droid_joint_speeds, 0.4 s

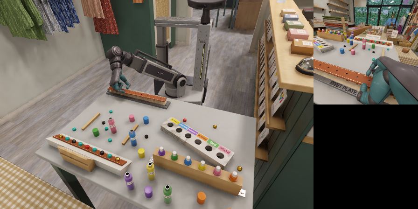R joints 37 126 59 44 -100 -2, 520 -152 35, 5 55 -83, 100 -9 -1, 7, tips 17 27 104, 18 67 105, 7 33 70, -8 29 64, -17 31 56. Torso joints 240. Base. Camera 1221 309 581, -73 -29 -62, -34 94 -5

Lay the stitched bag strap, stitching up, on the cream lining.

[0.02, 0.00, -0.028, -0.03, 0.02, 0.01, 1.00, 0.000, 0.000, 0.000, 0.000, 0.000, 0.000, 0.000, 0.000, 0.000, 0.000, 0.000, 0.000, 0.000, 0.000, 0.000, 0.000, 0.000, 0.000, 0.000]
